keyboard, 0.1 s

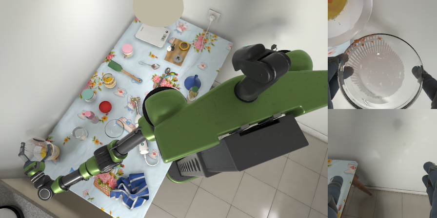R 638 1057 704, 25 63 74, 95 0 -31, 126, tips 0 -75 146, 12 74 147, -12 74 147. L -624 1072 132, -26 28 92, -68 -73 3, 101, tips 0 59 146, 12 -63 147, -12 -56 147. Base. Camera 1264, 3 95 30, 100 -3 0

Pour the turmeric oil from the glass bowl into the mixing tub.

L> d2 w3 k3 j1 x15
